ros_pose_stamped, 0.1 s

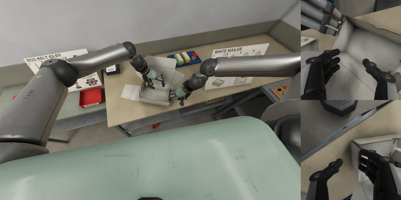R 418 -244 91, 19 18 -97, 34 91 24, 42, tips 0 -30 145, 23 32 147, 0 29 146, -23 27 147. L 523 -142 121, -16 -51 -84, -1 86 -52, 57, tips 0 40 145, 23 -36 147, 0 -35 147, -23 -36 147. Base. Head -11 62. Camera 115 -12 696, 46 -9 -88, -18 -98 0
right_pose: {position: {x: 0.4175, y: -0.2437, z: 0.0907}, orientation: {x: 0.184, y: 0.974, z: 0.108, w: 0.075}}
right_gripper: {position: 0.0415}
right_thumb: {thumb_x: 0.0000, thumb_y: -0.0300, thumb_z: 0.1447}
right_index: {index_x: 0.0230, index_y: 0.0317, index_z: 0.1467}
right_middle: {middle_x: 0.0000, middle_y: 0.0293, middle_z: 0.1464}
right_ring: {ring_x: -0.0230, ring_y: 0.0268, ring_z: 0.1466}
left_pose: {position: {x: 0.5229, y: -0.1420, z: 0.1208}, orientation: {x: -0.014, y: -0.960, z: 0.269, w: 0.077}}
left_gripper: {position: 0.0574}
left_thumb: {thumb_x: 0.0000, thumb_y: 0.0396, thumb_z: 0.1450}
left_index: {index_x: 0.0230, index_y: -0.0359, index_z: 0.1468}
left_middle: {middle_x: 0.0000, middle_y: -0.0354, middle_z: 0.1468}
left_ring: {ring_x: -0.0230, ring_y: -0.0362, ring_z: 0.1467}
base: {forward: 0.0000, left: 0.0000, turn_left: 0.000}
head: {pan: -0.186, tilt: 1.080}

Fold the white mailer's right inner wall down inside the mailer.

right_pose: {position: {x: 0.4168, y: -0.2476, z: 0.0790}, orientation: {x: 0.187, y: 0.976, z: 0.091, w: 0.072}}
right_gripper: {position: 0.0378}
right_thumb: {thumb_x: 0.0000, thumb_y: -0.0293, thumb_z: 0.1447}
right_index: {index_x: 0.0230, index_y: 0.0297, index_z: 0.1473}
right_middle: {middle_x: 0.0000, middle_y: 0.0259, middle_z: 0.1479}
right_ring: {ring_x: -0.0230, ring_y: 0.0269, ring_z: 0.1471}
left_pose: {position: {x: 0.5217, y: -0.1090, z: 0.1237}, orientation: {x: 0.097, y: -0.938, z: 0.310, w: 0.124}}
left_gripper: {position: 0.0597}
left_thumb: {thumb_x: 0.0000, thumb_y: 0.0393, thumb_z: 0.1451}
left_index: {index_x: 0.0230, index_y: -0.0381, index_z: 0.1466}
left_middle: {middle_x: 0.0000, middle_y: -0.0370, middle_z: 0.1467}
left_ring: {ring_x: -0.0230, ring_y: -0.0373, ring_z: 0.1467}
base: {forward: 0.0001, left: 0.0000, turn_left: 0.000}
